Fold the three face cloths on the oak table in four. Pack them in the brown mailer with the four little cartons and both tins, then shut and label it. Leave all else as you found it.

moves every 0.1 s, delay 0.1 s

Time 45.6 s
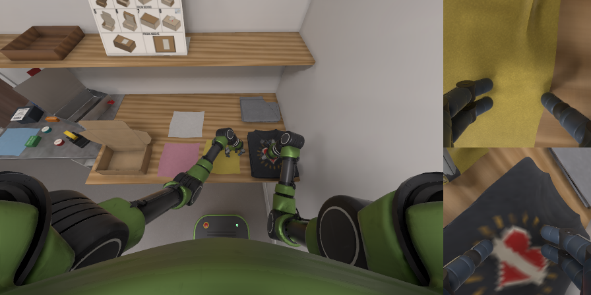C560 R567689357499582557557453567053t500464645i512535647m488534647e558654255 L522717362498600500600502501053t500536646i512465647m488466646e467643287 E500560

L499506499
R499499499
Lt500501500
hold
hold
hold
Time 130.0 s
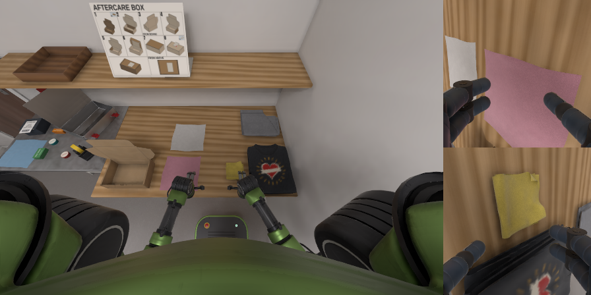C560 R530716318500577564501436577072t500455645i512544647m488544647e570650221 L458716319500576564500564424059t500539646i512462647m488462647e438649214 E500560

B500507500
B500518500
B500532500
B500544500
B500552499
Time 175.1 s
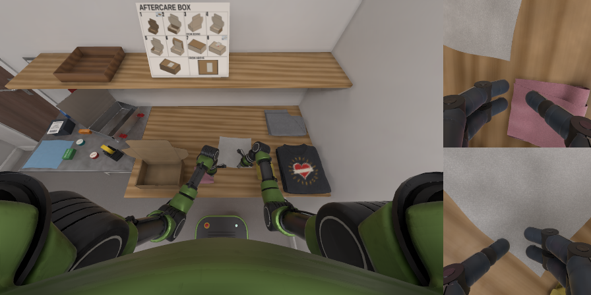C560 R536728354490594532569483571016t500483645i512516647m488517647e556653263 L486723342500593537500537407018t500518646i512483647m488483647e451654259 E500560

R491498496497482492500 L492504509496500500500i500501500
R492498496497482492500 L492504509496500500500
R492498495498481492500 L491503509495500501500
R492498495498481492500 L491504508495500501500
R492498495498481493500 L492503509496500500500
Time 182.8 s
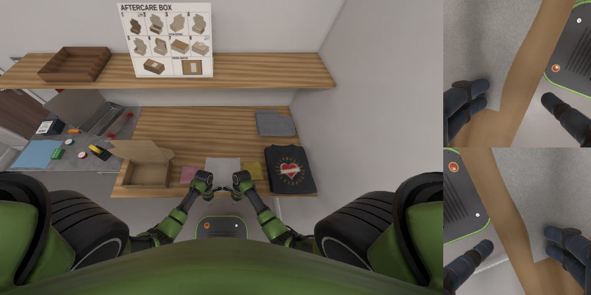C560 R525741303505597522524477594054t500466646i512536646m488538647e562654235 L480741303494597522523523405058t500536645i512462646m488459646e440654236 E500560

R502506491517500495500t500505500i500495500m500493500 L498505491517499504500i500506500m500512500
R502505491517500496500t500505500m500489500 L498504491517499504500t500495500i500510500m500512500
R501504492517500496500t500505500i500494500m500494500 L498504491517500504500i500506500m500500499
R501504492517500495500t500501500i500498501m500496500 L499504492517500505500t500495500
R501503493517501495500t500508498i500495500m500494499 L499503492517499505500t500495500i500506500
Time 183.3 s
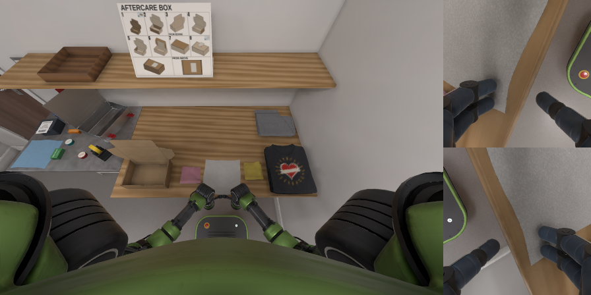C560 R526743301510588547521452585042t500473646i512531646m488533647e571652226 L479743301490588547521548415044t500529645i512469646m488466646e431652228 E500560

R500502493517501495500t500505500m500495500 L500502493517499506500t500495500i500510500
R499501494518501494500i500488500m500488500 L500501494517499506500t500496500i500511500m500499500
R498501494518501494500t500503501i500489500m500488500 L501501494518499506500t500496500i500510500
R498500494518501493500t500502500i500498500m500498500 L502500494518499506500t500496500i500499499
R498500495513501494500t500511497i500493498m500493498 L503500496513499506500t500496500i500497499
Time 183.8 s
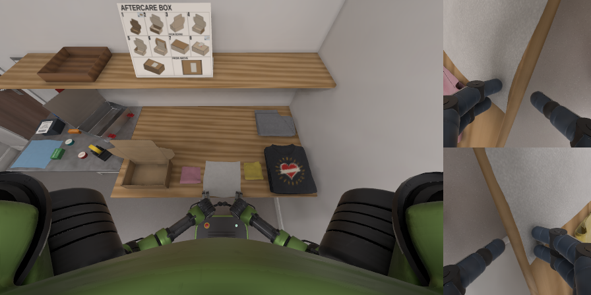C560 R527743298514574566519433572029t500478646i512524647m488525647e580650226 L478743299487574566519567428036t500523645i512476647m488464646e423650228 E500560

R497500498t500502500i500495499m500499499 L503499499508498505500t500495499i500506499m500505500
R496499501503502497500t500506498i500493498m500492498 L504498501503498504500t500500501i500501500m500501500
Rt500497501i500500501m500500501 Lt500499500i500504500m500508500
Ri500497500m500496500 Li500504500m500512500
Rt500500501i500498500m500498500 Lt500499500
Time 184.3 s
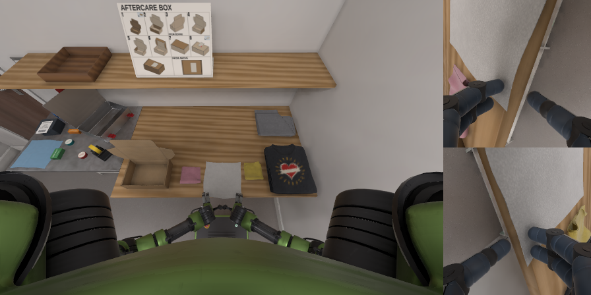C560 R527744297514567573517426565021t500484644i512521646m488522647e584649228 L478744298486567572517574435030t500520645i512477646m488468646e419649231 E500560

Rt500508498i500493498m500492498 Li500504500m500512500
Rt500499501i500497500m500496500 Lt500491497i500507498m500503499
Lt500500501i500501500m500499500
Rm500496500 Lt500499500i500502500m500502500
Rm500495500 Lt500495498i500507498m500507499
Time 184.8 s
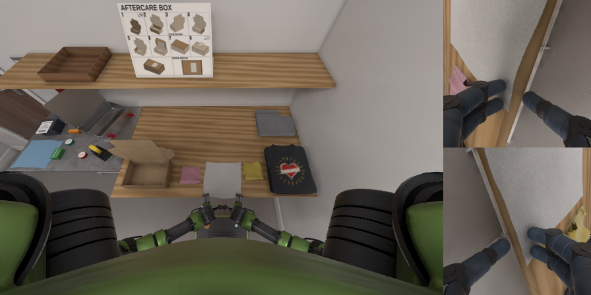C560 R527743297514567573517426565021t500483645i512520647m488522647e584649229 L478743298486567573517574435020t500516645i512479647m488478646e419649231 E500560

R498498502498500497500t500496500i500500499m500497500 L503498502499500503500t500494497i500507498
R502496502496494497500m500497499 L502495502496506503500t500499499i500504499m500504499
R506495503492489498500t500495500i500503500m500500499 L501494503492511503500t500510502i500497500m500498500
R511495503489486498500m500502499 L499495506489514502500t500512503i500495501m500496501
R510497503490486500500t500497500i500504501m500504500 L498498506488513500500t500512502i500492501m500493501
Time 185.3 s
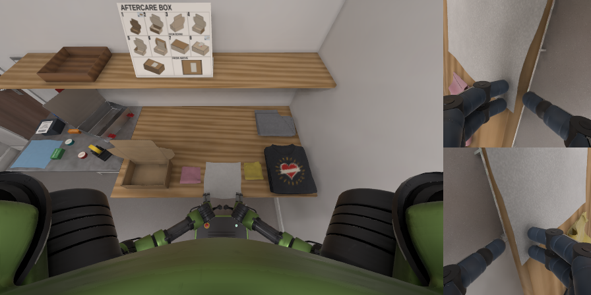C560 R528742298508571569510430571026t500477646i512521646m488520646e584648226 L479742298492571570509570429019t500517644i512481646m488481646e419649229 E500560

R506502503495489500500m500504500 L498501505490510500500
R503505502499493500500i500502500 L499503502493507500500
R501505502 L499504501
R500503500502499500500t500501500i500499500m500499500 L499504499501501500500t500496499i500502499m500503499
R500502498505500500500 L499503497506500500500t500493498i500505499m500505499
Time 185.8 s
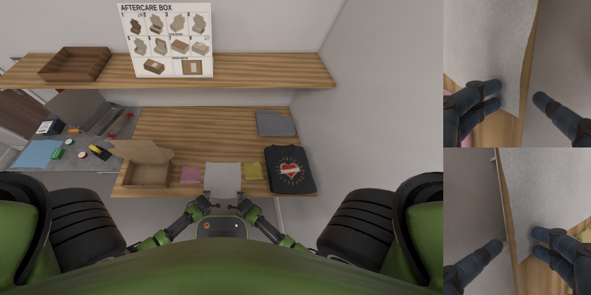C560 R530743299500576566500434576032t500475646i512524647m488524646e580648220 L478743300500579561500561421034t500526646i512475647m488475647e424650225 E500560

R500502496509500500500t500502500i500498500m500499500 L499503494511500500500t500499500i500501500m500501500
R500503495512500500500t500507498i500494498m500495499 L499503493514500501500t500495499i500506499m500506499
R501503494514500500500t500502500i500498500m500499500 L499503493516500500500t500499501i500503500m500503500
R501503494515500500500t500506498i500494498m500495499 L500503493518500500500t500496499i500504499m500504499
R500502495512500500500t500499501i500497500m500497500 L500502494515500499500t500489496i500509497m500510497
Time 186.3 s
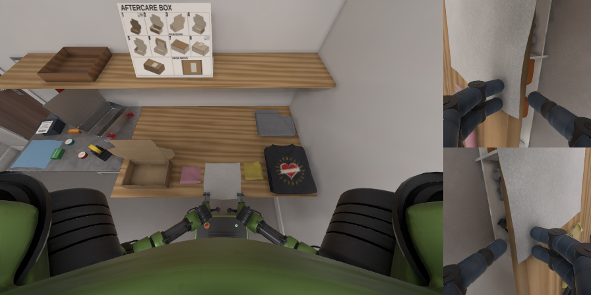C560 R530744298500564576500424564026t500480645i512523647m488523646e586647223 L478744298500566575500575434026t500520645i512477646m488477646e418649227 E500560

Rt500503499i500497499m500497499 L501501497510500499500t500499500i500501500m500501500
R500500499503500500500t500507498i500494498m500494498 Lt500495499i500505499m500505499
Rt500501500i500499500m500499500 Lt500507503i500500501m500500501
Rt500502499i500496499m500496499 Lt500500501i500501500m500502500
Rt500494502i500499501m500499501 Lt500506502i500500501m500500501
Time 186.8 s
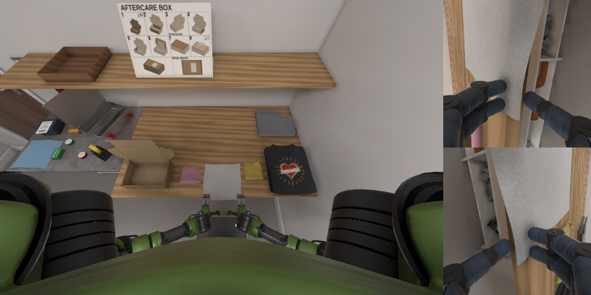C560 R530744297500557582500418557020t500484644i512521646m488521646e590646227 L478744297500557582500582443021t500518645i512480646m488479646e414648233 E500560

Lt500503501m500501501
R500499500498500500500t500501502i500496501m500496501 L500499500497500500500t500498501i500504501m500504501
R500497501494500500500i500495500m500495500 L500496501494500500500t500496500m500505500
R500495500496500500500t500505500i500494500m500494500 L500495500496500500500t500495500i500505500m500506500
R500497498504500500500t500504499i500493499m500494499 L499497498504500500500t500496499i500506499m500507499
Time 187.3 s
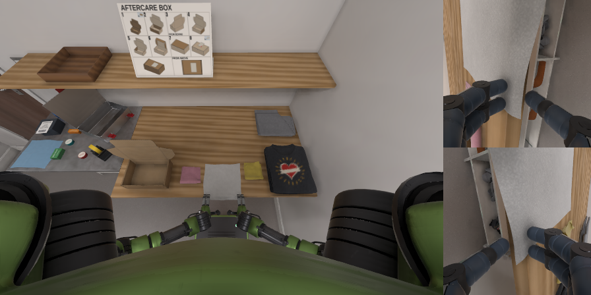C560 R530743297500560580500420560017t500484646i512518647m488518647e590646225 L478743297500561580500580439017t500516646i512482647m488482647e414648231 E500560

R500498496512500500500t500505500i500494500m500494500 L500498496512500500500t500495500i500506500m500506500
R500499496516500500500t500504500i500494500m500494500 L500499496516500500500i500506500m500506500
R499498497514500500500t500505500i500495500m500495500 L501498497515500500500t500496500i500505500m500506500
R499497498511500501500t500505500i500494500m500494500 L501497498511500500500t500495500i500506499m500506499
R499496499507500501500t500505500i500494500m500494500 L501496498507501500500t500495500i500506500m500506500
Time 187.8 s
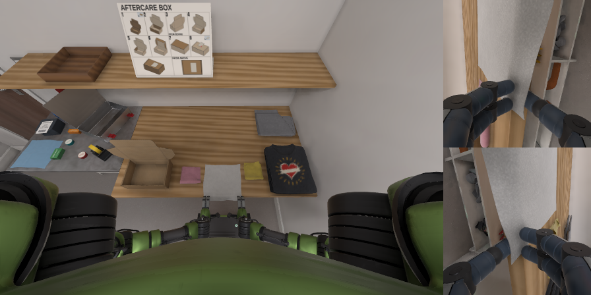C560 R530742296500546589500411546004t500490646i512511647m488511647e594646234 L478742296500546589500589454004t500511645i512489647m488490647e412648238 E500560

Rt500505500i500494500m500494500 L500497499t500495500i500505500m500506500
Rt500505500i500494500m500494500 Lt500495500i500505500m500505500
Rt500506499i500494499m500494499 Lt500495500i500506500m500507500
Rt500506497i500494497m500495497 Lt500494499i500506499m500506499
Rt500516491i500486493m500487493 Lt500493497i500506497m500507497
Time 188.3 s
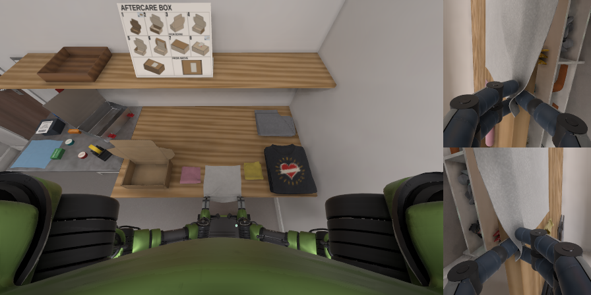C560 R530741296500542591501409542000t500494646i512506648m488504647e594646238 L478741296501542591500591458000t500507647i512494648m488495649e411648241 E500560

Rt500524486i500479489m500481490 Lt500482491i500514493m500515493
Rt500526485i500478489m500480490 Lt500474485i500521489m500521488
Rt500525485 Lt500473483i500523488m500523487
Ri500478489 Lt500474484m500522488
R501501499
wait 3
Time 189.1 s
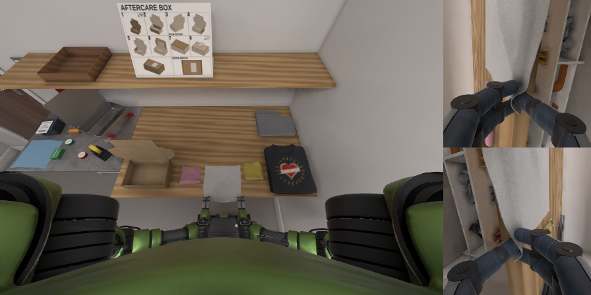C560 R530741296500542591501409542000t500495645i512505647m488503646e594646238 L478741296501542591500591458000t500505646i512494648m488497647e411648241 E500560

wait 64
R500492503496500499500 L499492502496499500500
R500484506491500499500 L499484505491499500500
R501477509488500500500 L499478509488499500500
R501476511487500500500 L500477511487500500500
R500476514488500500500 L500477513487500500500
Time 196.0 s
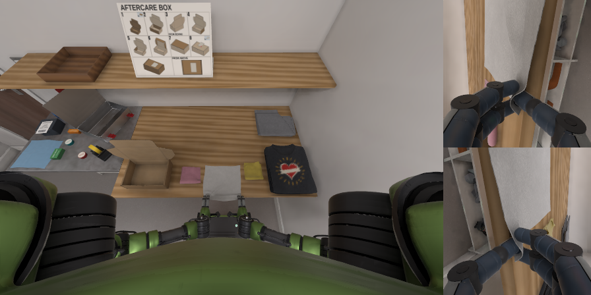C560 R530736298500551586500414551000t500495645i512505647m488502646e594645226 L478736298500551586500586449000t500505646i512494648m488497647e410647232 E500560

R500478517488500500500 L500478516488500500500
R500479520488500500500 L500479519488500500500
R500480522487500500500 L500480521488500500500
R500482523487500500500 L499482523487500500500
R500484524487500500500 L499484525487500500500
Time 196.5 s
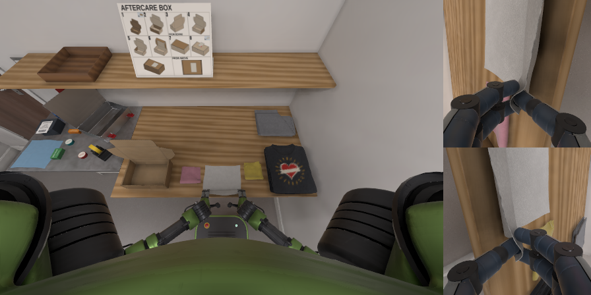C560 R530727305500567574500426567000t500495645i512505647m488502646e582646216 L478727305500567574500574433000t500505646i512494648m488497647e419647222 E500560

R500486526488500500500 L499486526487500500500
R500488528488500500500 L500488527487500500500
R501491529487501500500 L500491528487500500500
R501493529487501500500 L500493529488500500500
R501495529487500499500 L499495529488500501500
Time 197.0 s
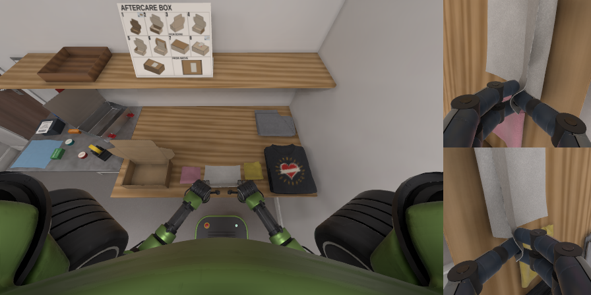C560 R530723315500579562501438579000t500495645i512505647m488502646e570650221 L478722315501579561500561421000t500505646i512494648m488497647e431651225 E500560

R500497529487500499500 L499497528487500501500
R500500529487500499500 L499500528487500501500
R500503528487500500500 L500502527487499500500
R501505527487500500500 L499505526487499500500
R501507526487501500500 L499507525487500500500
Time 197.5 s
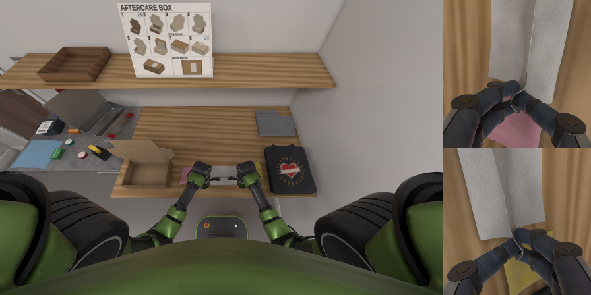C560 R530723329500590543500457590000t500495645i512505647m488502646e558655241 L478722328500590543500543410000t500505646i512494648m488497647e444655243 E500560

R501509524487501500500 L499509524487500500500
R501511522487500500500 L499511523487500500500
R501513520487500500500 L500513520487500500500
R501515519487500500500 L500515518487500501500
R500517517488500500500 L499517516488500501500
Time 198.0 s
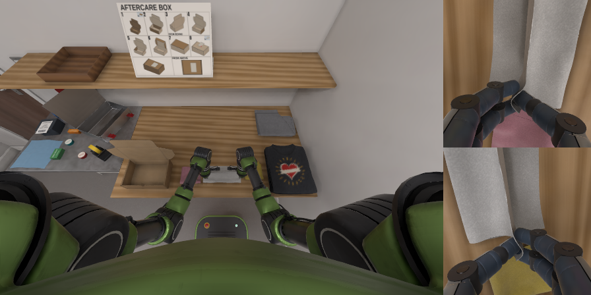C560 R531727338500596526501474596000t500496645i512505647m488502646e553654257 L478727337501596526500526403000t500504646i512494648m488497647e450654258 E500560

R500518514488500500500 L499518514487500500500
R500519512487500499500 L499519511487500500500
R501518509488500499500 L499518508488500500500
R501513505492500500500 L499513505492500500500
R501506501496500500500
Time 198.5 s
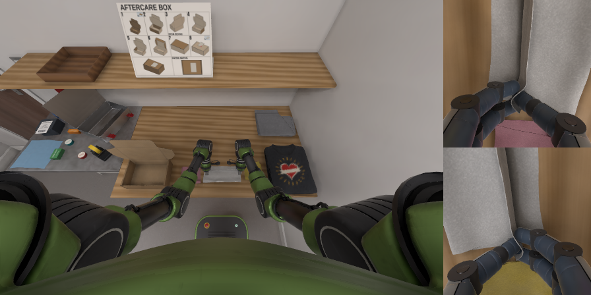C560 R530735344500600507501493600000t500496645i512505647m488503646e549649278 L478735343500600507500507400000t500504646i512494648m488497647e455649278 E500560

hold
hold
hold
hold
hold
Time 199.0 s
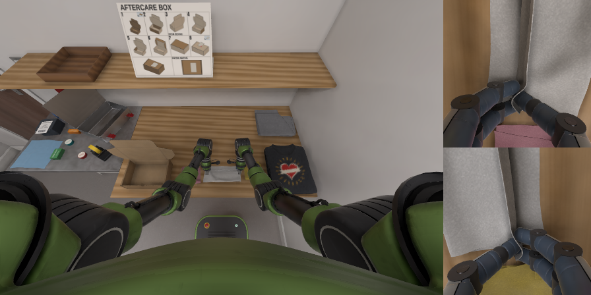C560 R531737344500600504501496600000t500496645i512505647m488502646e548647282 L478736343501600503500503400000t500504645i512494647m488497647e456647282 E500560

hold
hold
hold
hold
hold
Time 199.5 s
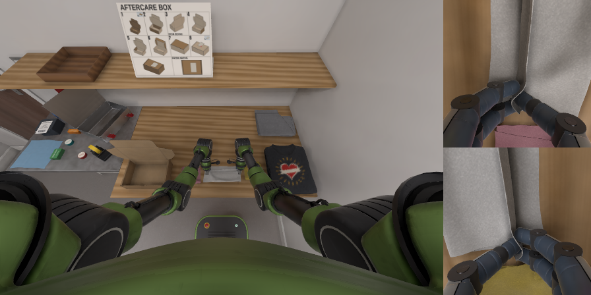C560 R531737344500600503501497600000t500496645i512505647m488502646e548647281 L478736343501600503500503400000t500504645i512494647m488497647e456647282 E500560

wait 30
R500500501501500500500t500521488i500481490m500485491 L499500501501500501500t500479487i500519490m500518490
R500500504502500500500t500510494i500490495m500493496 L499499504502500501500t500489494i500511495m500509495
R501499507503500500500t500494499i500505498m500508499 L500499507503500501500t500506499i500496498m500493498
R501499509504500500500t500496500i500502499m500505500 L500499508504500500500t500504500i500499499m500496499
R501499510504500500500t500486501i500511499m500514501 L500499510505500500500t500513500i500489499m500487499
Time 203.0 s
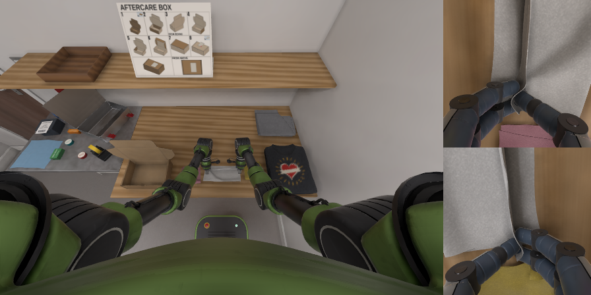C560 R531737346500600506501494600000t500493644i512507646m488506646e548647282 L478736346500600506500506400000t500507645i512493646m488493646e456647283 E500560

R500497510506500500500t500492501i500506500m500508501 L500497510506500500500t500507501i500494500m500493500
R499491508508500500500t500490500i500509500m500510500 L500491508508500500500t500510500i500490500m500490500
R499486505509500500500t500495500m500505500 L500486505509500500500
R499487502507500500500t500497500 L500487502507500500500t500504500
hold
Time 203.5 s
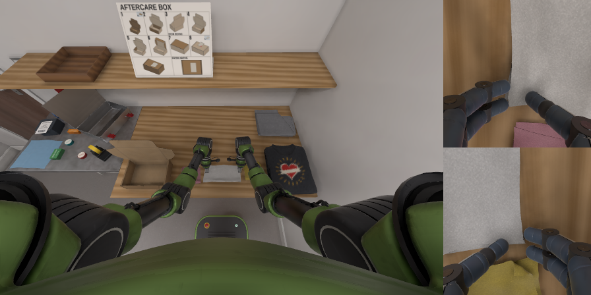C560 R531733350500599516501484599019t500481645i512517646m488517646e549649278 L477733349500599516500516401020t500519645i512482646m488482646e455649278 E500560

hold
hold
hold
R508492498503500500500 L505498498500496500500
R517484494507500500500 L510496496499492499500
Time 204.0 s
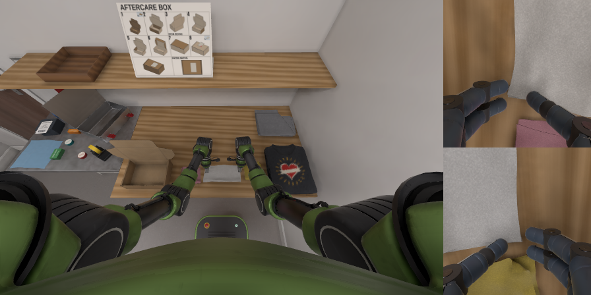C560 R531733350500599517501483598020t500481645i512518646m488518646e549649277 L478732349500599517500517401020t500519645i512482646m488481646e455649277 E500560

R528476490510500500500 L516495494498486499500
R534472486513500500500 L520494493498483499500m500499500
R538472484514500500500 L523494493498481499500t500497499i500502500m500502500
R539475482514500499500 L524494493497481499500t500499500i500501500m500501500
R540479480514500499500 L523495494497480499500t500498500i500502500
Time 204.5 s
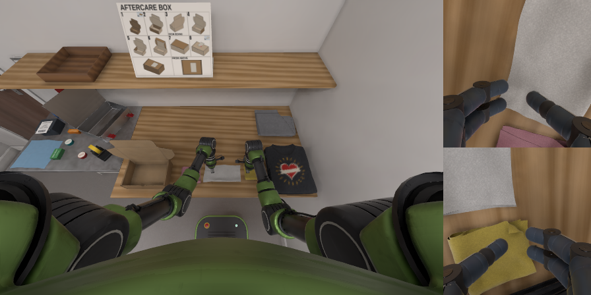C560 R545721346499594535501465594020t500481645i512518646m488518646e555654257 L486730347497599514525514404018t500518645i512483646m488482646e457649278 E500560

R540482478514500499500 L523496494497480499500t500501500i500499500m500499500
R540485474514500500500 L523497494498480498500t500501500i500499500m500500501
R540486471514500499500 L523497494498481498500t500501500i500499500m500499500
R540488468515500499500 L523497494498481498500i500501500m500501500
R538491466514500499500 L523497494497480498500i500501500m500501500
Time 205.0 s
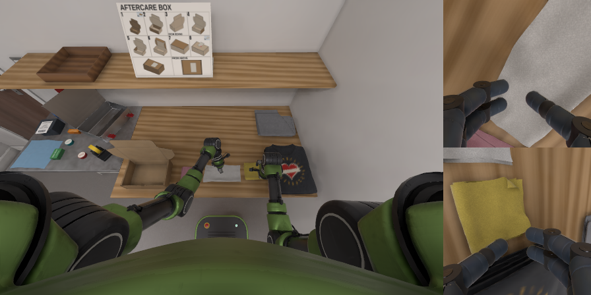C560 R561715337499585552500448585020t500481645i512518646m488518646e556655239 L495729345495599509550510414019t500518645i512482646m488482647e458649278 E500560

R532494469512500499500 L523498494497480498500
R525496476509500499500 L523499494498480498500i500499500
R515498485 L525500494498481497500t500497499i500502499m500502499
R507499493503501500500 L526501494498481496500t500501500i500499500m500501500
L527501493499481496500t500498500i500502500m500502500
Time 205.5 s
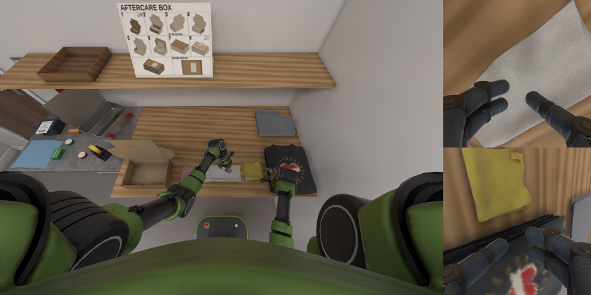C560 R573712327499577564500436577020t500481645i512518646m488518646e549651222 L507729343496600503575505434017t500517645i512483646m488483646e460648277 E500560

L527501493499480496500t500500501i500500501m500500501
L527502493499480496500t500498500i500501500m500501500
L527502493499480496500t500500501m500499500
L526504493499481497500
L525505493499481496500m500499500
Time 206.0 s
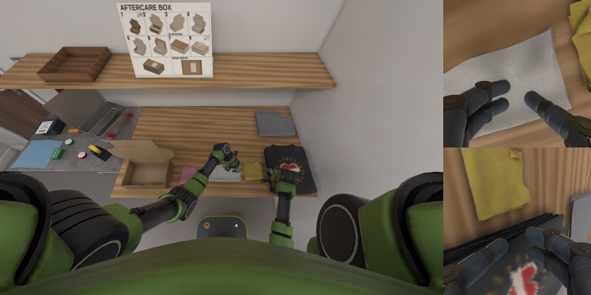C560 R573712326500576565501435576020t500481645i512518646m488518646e549651221 L518730340500600501590500457016t500517645i512484646m488484647e461649275 E500560

L523506495498481496500i500500501m500501500
L521506495498480496500m500501500
L517507497499480496500
L514509497499481496500
L509515498500484497500
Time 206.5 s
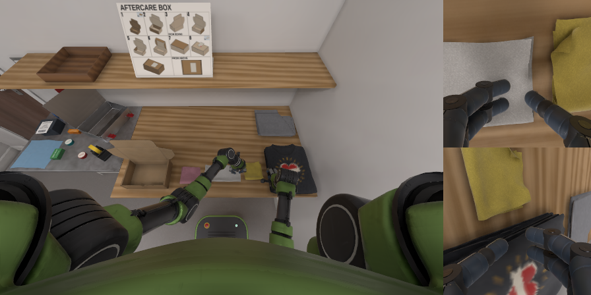C560 R573713326500576565501435576020t500481645i512518646m488518646e548651221 L529733338506600499599494488016t500517646i512484647m488484647e463649273 E500560

L505519500500488497500
L502515500501493498500
hold
hold
L499502499500500500500i500499500
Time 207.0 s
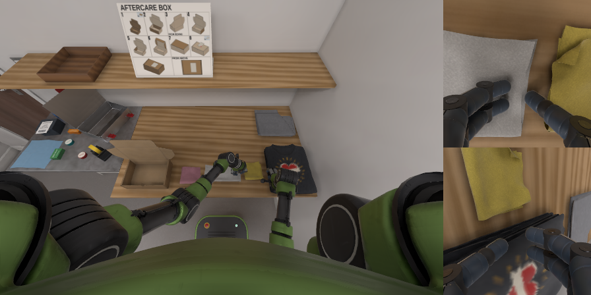C560 R573712327500576565501435576020t500481645i512518646m488518646e549651222 L530738339508600500600492500016t500517646i512485647m488484646e464649273 E500560

Lm500499500
hold
L500501498500501500500m500499501
L501501492500505500500i500498501
L501501485500510500500m500499501
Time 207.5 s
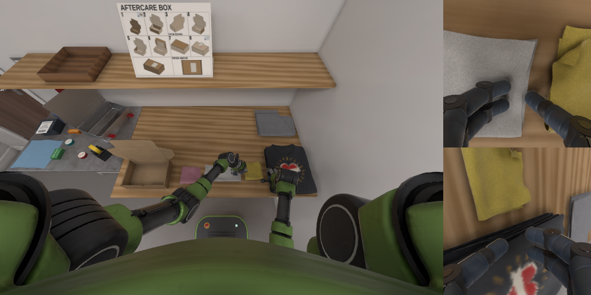C560 R573713327500576565501435576020t500481645i512518646m488518646e549651222 L530738339508600500600492499016t500517646i512484646m488484646e464649274 E500560

L501502480500513500500
L501502478500514501500t500502500i500496501m500495501
L501502478500515501500i500495501
L501501479500515501500t500504499i500493501m500493501
L501502479499515501500t500504500i500493501m500492501
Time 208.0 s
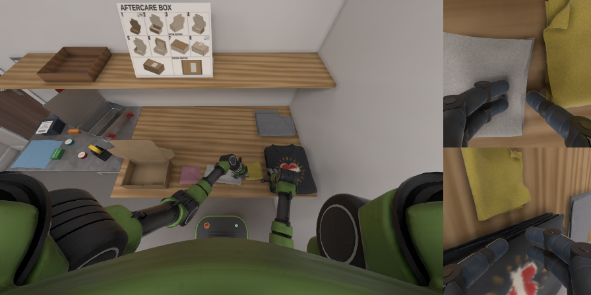C560 R573712327500576565501435576020t500481645i512518646m488518646e549651222 L531738332507600499598493481019t500519646i512482646m488483646e463650271 E500560

L500502479499515501500i500493501m500492501
L499502478499515500500t500504500i500492500m500491501
L498502478500515500500t500504500i500492501m500491501
L498502478500515501500t500505500i500491500m500490500
L497502478500515501500t500505500i500492500m500490500
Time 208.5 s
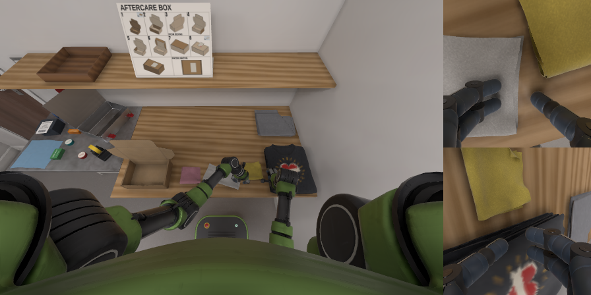C560 R573713327500576565501435576020t500481645i512518646m488518646e549651222 L532738323506600498591494460034t500525646i512473647m488474647e463650269 E500560

L496502479499515501500t500505500i500493500m500491500
L494502479499515500500t500505500i500493500m500491500
L493502479499515500500t500504500
L492502479500515500500t500505500i500494500m500493500
L491502480500515501500
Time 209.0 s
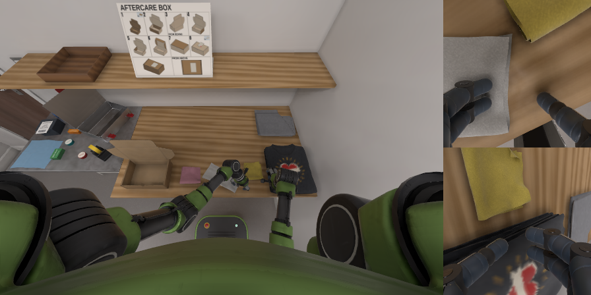C560 R573713327500576565501435576020t500481645i512518646m488518646e549651222 L531738315504600497580495441051t500531646i512464646m488463646e462651266 E500560

L490502480500515501500t500505500i500495500m500494501
L489502480500515501500t500504500
L488502480499515500500t500506500i500495501m500494501
L487502481499515500500t500504500m500496501
L486502481500514501500t500501500i500502501m500502501
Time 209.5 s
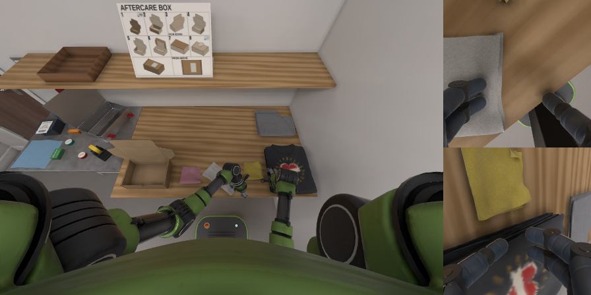C560 R573713327500576565501435576020t500481645i512518646m488518646e549651222 L527738308503600498565497425064t500538646i512457646m488457646e460652263 E500560

L484504482504514504500i500504500m500504500
L482506484509515506500t500497500
L480507486512515508500t500497500i500505500m500505500
L479507487514515508500t500495500i500505500m500505500
L478507488515514508500i500505500m500505500
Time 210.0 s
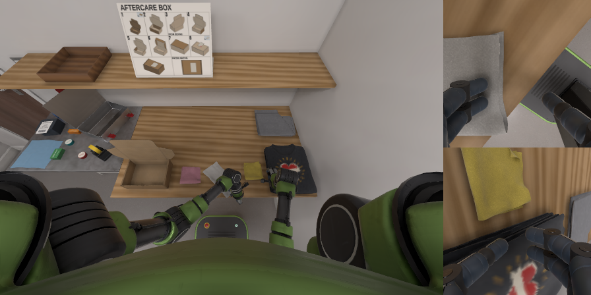C560 R573713327500576565501435576020t500481645i512518646m488518646e549651222 L520739302495599510548511413059t500537646i512460647m488461646e456654256 E500560

L478507489515514507500t500495500i500505500m500505500
L477506490515515507500i500505500m500505500
L476506491515515506500t500496499i500505500
L475505492516515505500i500505500m500505500
L475505493517514504500t500496500i500505500
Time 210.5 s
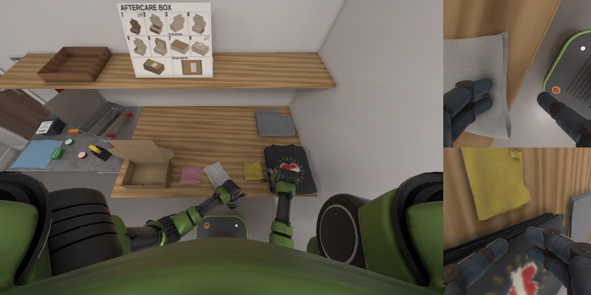C560 R573712327500576565501435576020t500481645i512518646m488518646e549651222 L511742299490594534526535410048t500531645i512465646m488466646e447655248 E500560

L475504494517514504500i500505500m500505500
L474504494517515503500t500496500i500505500
L474503495517515502500t500497500i500505500m500504500
L474503496517514501500t500496500i500505500m500504500
L475503497519509501500i500505500m500504500
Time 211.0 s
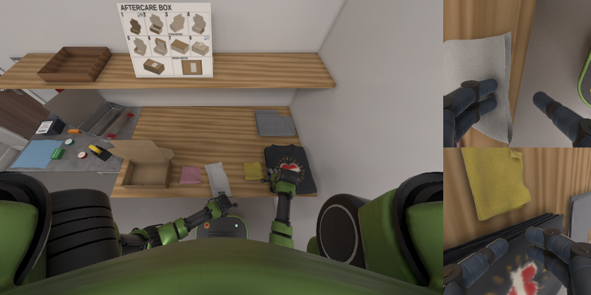C560 R573712327500576565501435576020t500481645i512518646m488518646e549651222 L501743297497581558505558419038t500526645i512471647m488471646e434654240 E500560

L476503497520505501500t500496500i500505500m500504500
L476503498521502500500t500497500i500505500m500504500
L478502498520501500500i500505500m500504500
L484502498514500500500i500505500m500504500
Lm500504500
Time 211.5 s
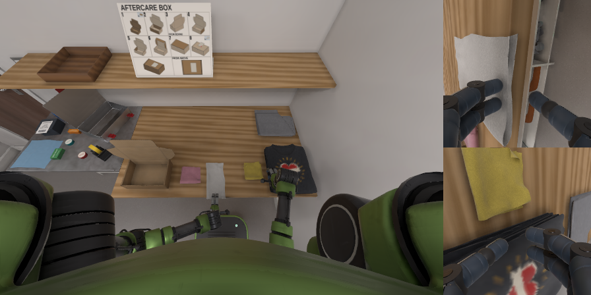C560 R573712327500576565501435576020t500481645i512518646m488518646e549651222 L490744297500559581499581441028t500522645i512477647m488477646e421651238 E500560

L498500500t500497499i500502499m500501500
L500500500501500500500t500493498i500505498m500503499
Lt500499500i500502500m500501500
Lt500498499i500504499m500503499
L500500500499500500500t500498499i500505499m500504499
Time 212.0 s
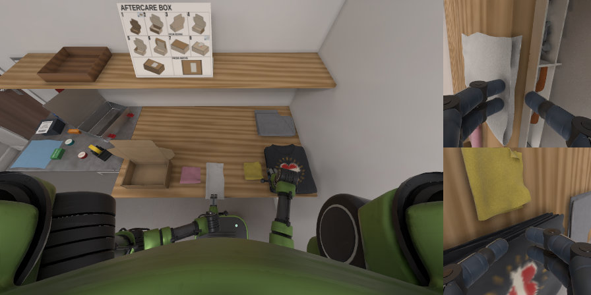C560 R573712327500576565501435576020t500481645i512518646m488518646e549651222 L489744297500557582500582443022t500518644i512478646m488478646e420651239 E500560

L500497501497500500500t500499499i500504499m500503499
L500495502494500500500t500504501i500499500m500499500
L501495504491500500500t500508502i500497501m500497501
L501497506488500500500t500507502m500497501
L501500505487500500500t500504501i500498500
